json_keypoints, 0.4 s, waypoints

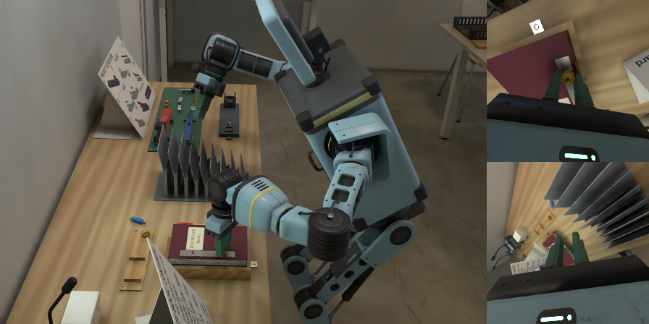R 457 -103 1066, 38 33 -86, -56 -66 -50, 18. L 435 317 863, 1 0 -100, 64 76 0, 23. Base. Camera 632 1624 1916, -16 -85 -51, -99 16 4
{"right": {"points": [411.3, -142.3, 1169.4, 467.9, -90.4, 1075.2, 446.7, -115.3, 1056.3]}, "left": {"points": [433.5, 317.0, 983.0, 448.8, 333.0, 863.1, 421.0, 300.0, 863.0]}, "base": [0.0, 0.0, 0.000]}

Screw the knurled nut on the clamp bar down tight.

{"right": {"points": [411.1, -142.1, 1169.4, 467.7, -90.3, 1075.2, 446.5, -115.2, 1056.4]}, "left": {"points": [429.1, 321.4, 980.0, 436.0, 329.0, 860.0, 422.6, 313.3, 860.0]}, "base": [0.0, 0.2, 0.000]}
